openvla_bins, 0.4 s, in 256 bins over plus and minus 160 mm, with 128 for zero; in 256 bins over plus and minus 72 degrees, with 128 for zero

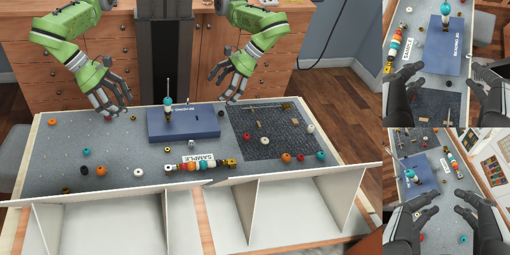R -197 -62 851, 59 65 48, -19 69 -70, 30, tips 18 -23 147, 18 23 147, -18 23 147, -18 -23 147. L 95 -126 996, -59 67 46, -27 -70 67, 88, tips 18 55 147, 18 -50 147, -18 -51 147, -18 49 147. Base. Camera 757, 6 -70 -71

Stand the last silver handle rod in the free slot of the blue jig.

128 128 128 128 128 128 60 128 128 128 128 128 128 128 128 128 128 128 128 197 128 158 134 150 114 115 128 119 125 128 141 116 128 140 116 128 115 116 128 128 128
